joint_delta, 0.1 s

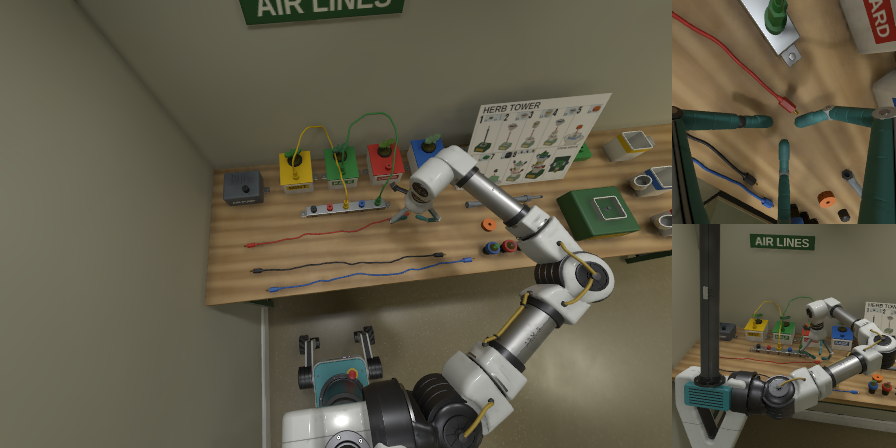R joints 126 59 -102 96 -89 93 -76, 623 -313 31, 7 -12 -99, 38 -91 14, 32, tips 0 -23 168, 19 11 168, -19 11 168. Torso joints 131. Base. Camera 313 -15 849, 36 -4 -93, -12 -99 0

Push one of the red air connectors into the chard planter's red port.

R499499497499500496495499t500500500i500500500m500501500 B500500500
